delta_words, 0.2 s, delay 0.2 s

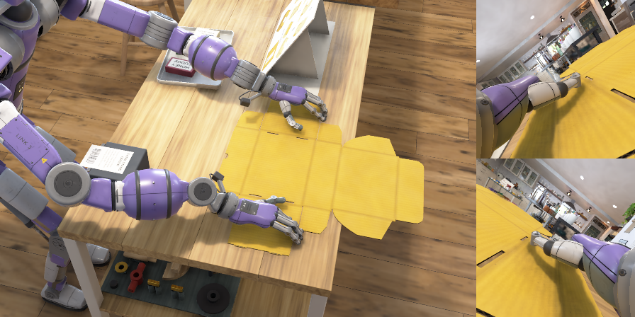R 104 1104 797, 46 88 -11, 86 -47 -21, 27, tips 89 64 80, 21 106 124, 4 107 125, -13 107 122. L 205 1105 1206, 46 88 -11, -85 47 21, 27, tips 90 -64 80, 21 -106 124, 3 -106 124, -13 -107 122. Base. Camera 1088, 1 72 69, 100 -1 0

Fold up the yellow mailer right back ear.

R left 32 up 4 away 2 tipaway 1 tipleft 5 close 2t500499499i500499500m500496501r500500500 L left 33 up 4 near 5 tipaway 1 tipleft 6 open 2t500500500i500495498m503500503r500501500 B500500500
